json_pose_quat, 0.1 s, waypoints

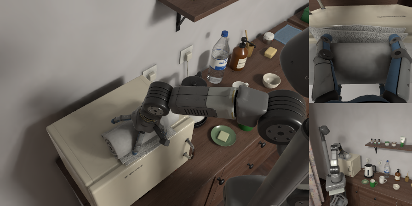R 183 471 1191, 27 29 -92, -2 96 29, 126, tips 0 -81 118, 82 0 117, 0 82 118, -82 0 117. Camera -318 372 1891, 66 7 -75, 10 -100 0
{"arm": {"position": [0.183, 0.471, 1.191], "rotation": [0.135, 0.012, 0.980, 0.148], "gripper": 0.126, "thumb": [0.000, -0.081, 0.118], "index": [0.082, 0.000, 0.117], "middle": [0.000, 0.082, 0.118], "ring": [-0.082, 0.000, 0.117]}}

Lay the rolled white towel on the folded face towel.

{"arm": {"position": [0.178, 0.465, 1.209], "rotation": [0.135, 0.010, 0.980, 0.149], "gripper": 0.125, "thumb": [0.000, -0.085, 0.116], "index": [0.085, 0.000, 0.115], "middle": [0.000, 0.085, 0.116], "ring": [-0.085, 0.000, 0.115]}}
